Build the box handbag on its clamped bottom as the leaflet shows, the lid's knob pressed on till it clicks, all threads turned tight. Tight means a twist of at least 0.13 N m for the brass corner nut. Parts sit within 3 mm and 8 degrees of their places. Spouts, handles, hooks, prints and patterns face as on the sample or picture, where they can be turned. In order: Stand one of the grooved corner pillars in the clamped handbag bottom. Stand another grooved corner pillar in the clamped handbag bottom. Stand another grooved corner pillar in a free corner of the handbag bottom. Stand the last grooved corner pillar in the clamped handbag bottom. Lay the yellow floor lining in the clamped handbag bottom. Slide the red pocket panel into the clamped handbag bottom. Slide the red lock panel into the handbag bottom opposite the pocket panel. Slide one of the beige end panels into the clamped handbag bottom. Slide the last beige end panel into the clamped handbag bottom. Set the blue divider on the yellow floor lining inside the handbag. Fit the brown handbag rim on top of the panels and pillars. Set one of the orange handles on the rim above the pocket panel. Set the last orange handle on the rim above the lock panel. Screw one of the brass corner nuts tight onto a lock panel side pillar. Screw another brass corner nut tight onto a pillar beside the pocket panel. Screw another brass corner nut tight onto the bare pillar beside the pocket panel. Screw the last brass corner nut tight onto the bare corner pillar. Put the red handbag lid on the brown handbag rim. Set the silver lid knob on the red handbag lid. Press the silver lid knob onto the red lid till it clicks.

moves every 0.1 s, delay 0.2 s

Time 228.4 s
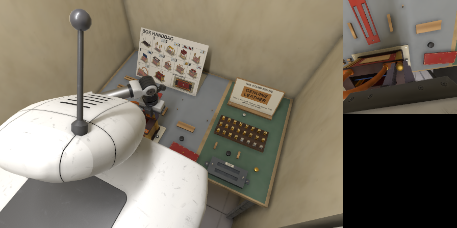C557 R469718391500600499587500451019e390653349

R497501499500556500500
R497501499500556500500e499513500
R498501500500556500500
R498501500500556501500
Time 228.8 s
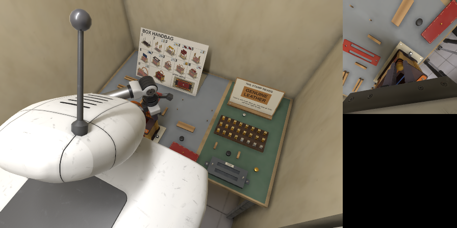C557 R469718391501600499517499402018e389658349

R498501500501556500500
R498501500501556500500
R498501500501557500500
R498501500500557501500
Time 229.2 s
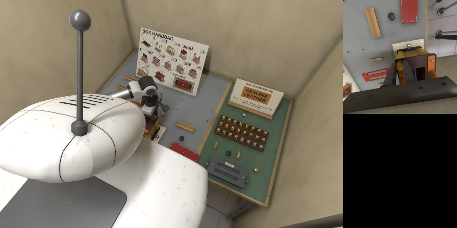C557 R469718391501600499443500418018e389661349

R498501500501556501500
R498501500501556500500
R498501500500556500500
R498501500500556500500e500511501
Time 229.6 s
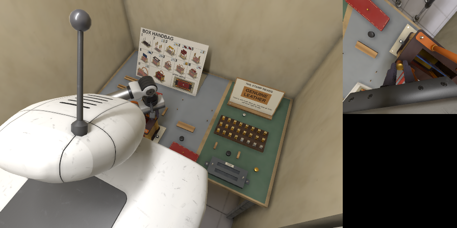C557 R469718391500600499402500482018e389664350

R498501500501556500500
R498501500501553500500
R498501500500535500500
hold
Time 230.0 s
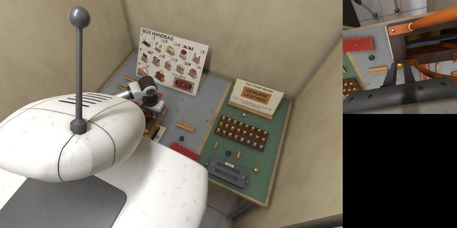C557 R469718391500600499413501549018e389667350

hold
hold
R499501500500497501510
R500501500500490501507
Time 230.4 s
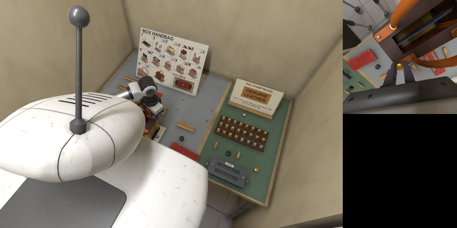C557 R469718391500600499431501573018e389667350

R500501500499472500500
R500500500499455500500
R500499500500446500500
R500500500500445501500
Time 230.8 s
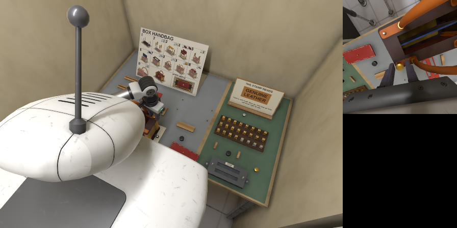C557 R469718391500600499410501544027e389666350

R500500500500445500500
R500500500500445500500
R500500500500444500500
R500500500499444500500
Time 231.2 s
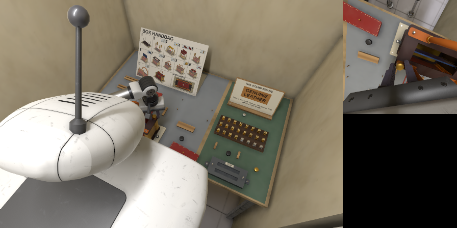C557 R469718391500600500405500469025e389663350

R500500500499444500500
R500500500500444500500e499496498
R500500500500445500500
R500500500500445500500
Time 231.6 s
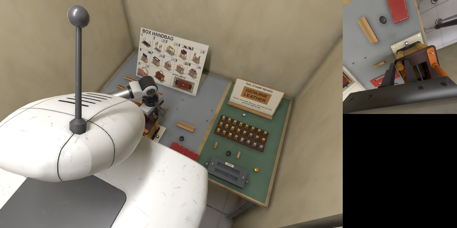C557 R469718391500600499456499410025e389660350

R500499500500444500500
R500500500500444500500
R500500500499445500500
R500500500499445500500
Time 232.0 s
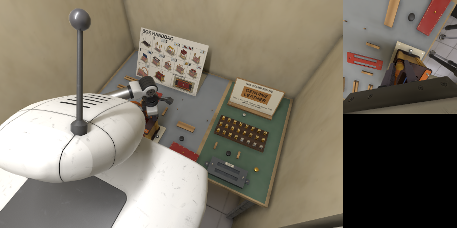C557 R469718391500600499522499403025e389658349

R500500500500444500500
R500500500500444501500e500492499
R500500500500444500500
R500500500500445500500
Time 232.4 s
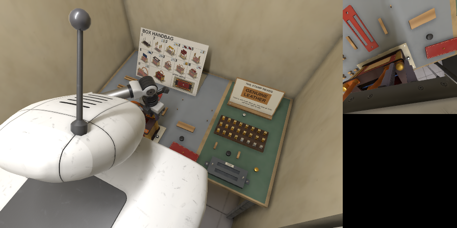C557 R469718391500600499589500455025e390652349

R500500500500445500500
R500500500500444500500
R500500500499444500500
R500500500499444500500
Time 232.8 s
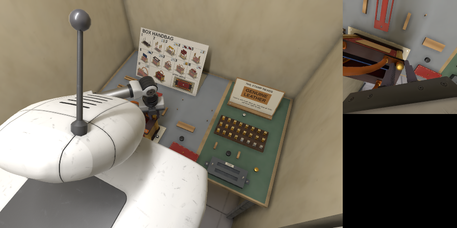C557 R469718391500600499598500522025e390649349

R500500500500445500500e503489499
R500500500500445500500
R500500500500445500500
R500500500499448500475
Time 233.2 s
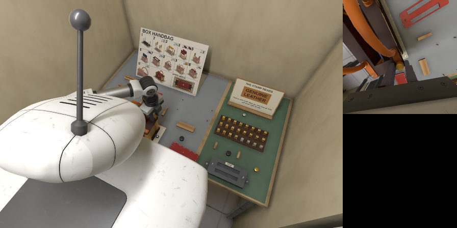C557 R469718391500600499545501589025e391643348

R500500500499470500500
R500500500500497500500
R500500500500525500500
R500500500500544500500e496514502
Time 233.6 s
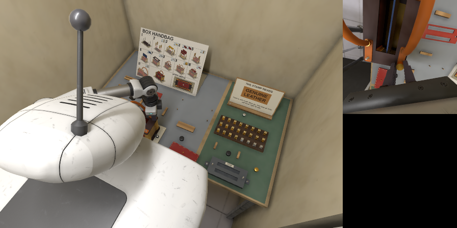C557 R469718391500600499501501600019e393639347

R500500500501554500500
R500500500501556500500
R500500500500557500500
R500500500500557500500
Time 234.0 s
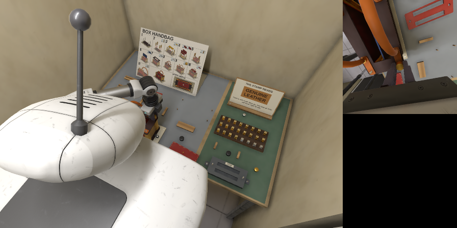C557 R469718391500600499558501581018e391644348

R500500500500556500500
R500500500500556499500e497516501
R500500500500556499500
R500500500500556499500
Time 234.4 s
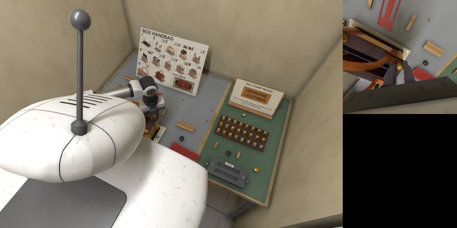C557 R469718391500600499600500506018e390650349

R500500500501556499500
R500500500501556499500
R500500500500556499500
R500500500500556500500
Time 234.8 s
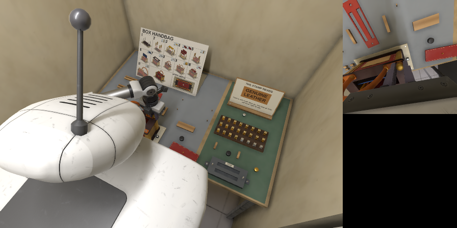C557 R469718391500600499574500433018e389654349

R500500500500556500500
R500500500500557500500e498513501
R500500500500557500500
R500500500500556499500
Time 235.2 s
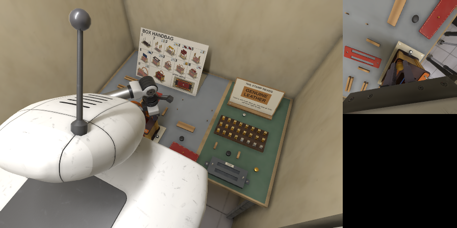C557 R469718391500600499504499400018e389658350

R500500500500556499500
R500500500500556500500
R500500500501556500500
R500500500501556499500
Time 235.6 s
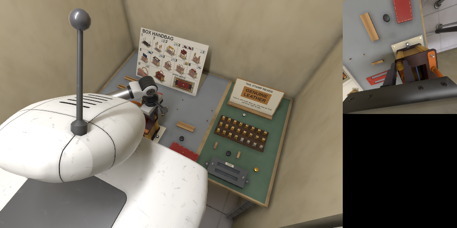C557 R469718391500600499432499427018e389662350

R500500500500556499500
R500500500500556500500
R500500500501556500500
R500500500501557499500e500511500
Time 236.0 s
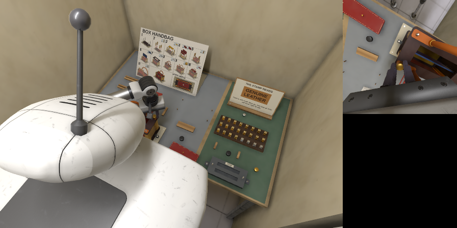C557 R469718391500600499401500487018e389664350

R500500500500557499500
R500500500500553500500
R500499500500534500500
R500499500500514500500
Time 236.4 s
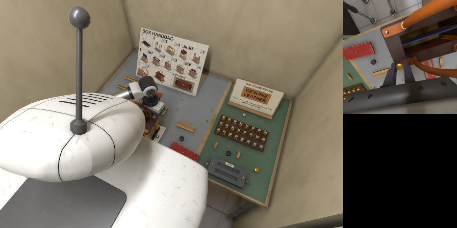C557 R469718391500600499427501568018e389667351

hold
hold
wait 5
R500498500500496500510
R500498500500489500506
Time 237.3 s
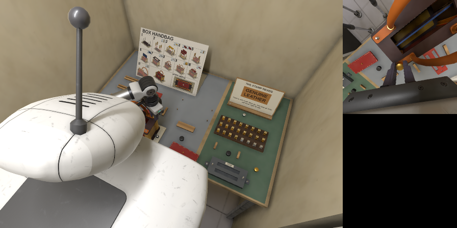C557 R469718391500600499436501577018e389667351

R500498500500472500500
R500498500500455500500
R500499500500446500500
R500500500500444500500
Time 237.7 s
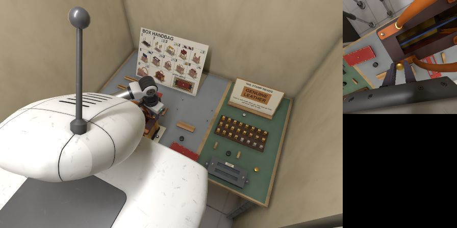C557 R469718391500600499413500549024e389666350

R500500500500444500500
R500500500500444500500
R500500500499444500500e499497499
R500500500499444500500
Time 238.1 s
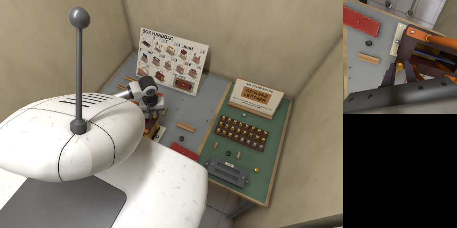C557 R469718391500600499404500473024e389663350

R500500500500444500500
R500500500500444500500
R500500500500444500500
R500500500499444500500
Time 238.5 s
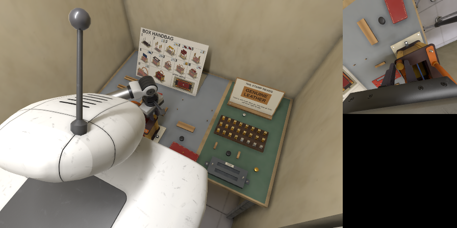C557 R469718391500600499452499412024e389660350

R500500500499444500500
R500500500500443500500
R500500500500443501500e500492499
R500500500500444500500
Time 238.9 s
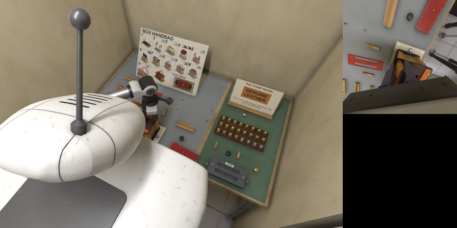C557 R469718391500600499529499404024e389656349

R500500500500444500500
R500500500500444500500
R500500500500444500500
R500500500500444500500
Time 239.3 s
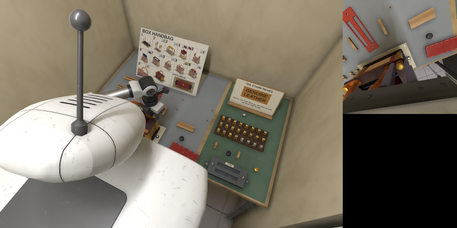C557 R469718391500600499584500445024e389654349

R500500500499444500500e501491499
R500500500499444500500
R500500500500444500500
R500500500500444501500
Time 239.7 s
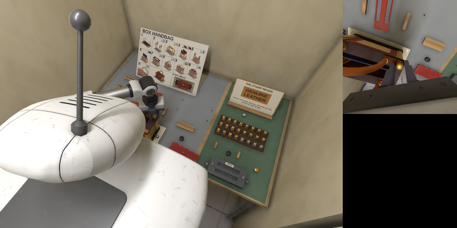C557 R469718391500600499598500521024e390649348

R500500500500444500500
R500500500500444500500e503489499
R500500500499444500500
R501500500499448500475
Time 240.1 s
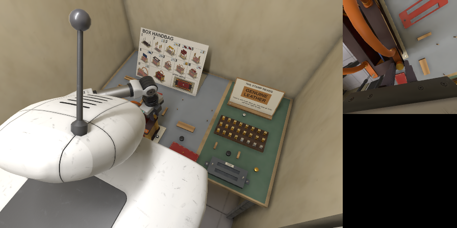C557 R469718391500600499554500584024e391643348

R500500500500470500500
R500500500500496500500
R500500500500525500500
R500499500500545500500
